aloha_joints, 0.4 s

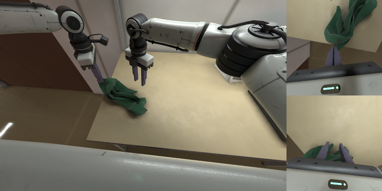R joints 95 -5 -97 57 -82 86 -82, 515 64 881, 0 0 -100, -59 -81 0, 44. L joints 115 48 -119 98 105 -78 -26, 481 268 903, 0 0 -100, -94 -33 0, 2. Torso joints 308. Base. Head 6 54. Camera 143 7 1266, 58 6 -81, 10 -100 0
[2.010, 0.836, -2.080, 1.706, 1.838, -1.364, -0.461, 0.02, 1.655, -0.096, -1.691, 0.997, -1.434, 1.506, -1.428, 0.34, 0.308, 0.000, 0.000, 0.000, 0.100, 0.950]

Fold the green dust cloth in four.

[1.993, 0.809, -2.088, 1.622, 1.850, -1.356, -0.561, 0.00, 1.648, -0.119, -1.700, 0.980, -1.433, 1.497, -1.239, 0.34, 0.310, 0.000, 0.000, 0.000, 0.100, 0.950]
